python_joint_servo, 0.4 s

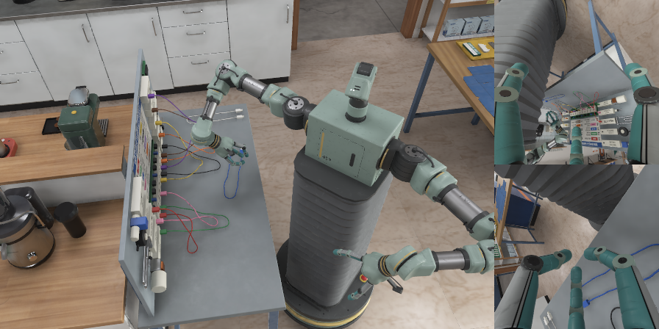R joints 79 102 -112 113 149 -105 82, 118 -428 172, -50 51 -71, 49 -51 -71, 24, tips 0 -17 147, 19 10 146, -19 10 147. L joints 96 71 -97 122 -88 76 52, 386 234 284, -3 -53 -85, 88 39 -27, 142, tips 0 82 147, 71 -41 147, -71 -41 147. Torso joints 481. Base. Camera 1058 371 1491, -52 -43 -74, -61 80 -4
right.servo_j([1.386, 1.781, -1.951, 1.977, 2.609, -1.840, 1.427])
right.gripper.move(0.024)
right.move_thumb(0.000, -0.017, 0.147)
right.move_index(0.019, 0.010, 0.146)
right.move_middle(-0.019, 0.010, 0.147)
left.servo_j([1.680, 1.242, -1.700, 2.137, -1.529, 1.324, 0.908])
left.gripper.move(0.142)
left.move_thumb(0.000, 0.082, 0.147)
left.move_index(0.071, -0.041, 0.147)
left.move_middle(-0.071, -0.041, 0.147)
torso.move(0.481)
base.move(0.000, 0.000, 0.000)

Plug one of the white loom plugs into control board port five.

right.servo_j([1.386, 1.782, -1.951, 1.977, 2.609, -1.840, 1.427])
right.move_middle(-0.018, 0.010, 0.146)
left.servo_j([1.681, 1.243, -1.699, 2.139, -1.530, 1.324, 0.909])
base.move(-0.058, -0.057, 0.000)
